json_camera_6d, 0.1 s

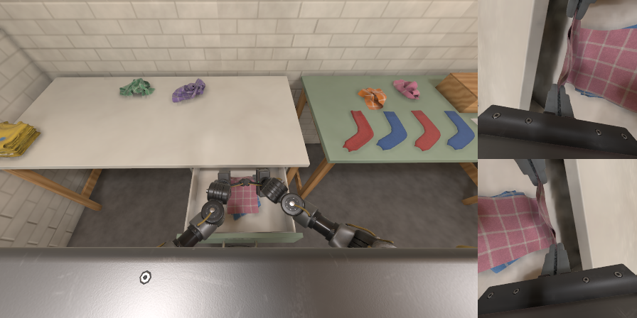R 78 88 845, -25 -13 96, -3 -99 -14, 2. L -50 94 847, 10 -14 98, 3 99 14, 2. Base. Head 0 57. Camera 1528, 0 -54 -84
{"right": {"position": [0.078, 0.088, 0.845], "rotation": [-0.969, 0.058, -0.240, -0.025, -0.990, -0.137], "gripper": 0.002}, "left": {"position": [-0.050, 0.094, 0.847], "rotation": [0.995, -0.013, -0.103, 0.028, 0.990, 0.141], "gripper": 0.002}, "base": [0.000, 0.000, 0.000], "head": [0.002, 0.999]}

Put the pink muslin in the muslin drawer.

{"right": {"position": [0.078, 0.103, 0.846], "rotation": [-0.970, 0.050, -0.239, -0.022, -0.992, -0.121], "gripper": 0.000}, "left": {"position": [-0.049, 0.108, 0.848], "rotation": [0.994, -0.008, -0.109, 0.020, 0.993, 0.114], "gripper": 0.000}, "base": [0.000, 0.000, 0.000], "head": [0.002, 0.999]}
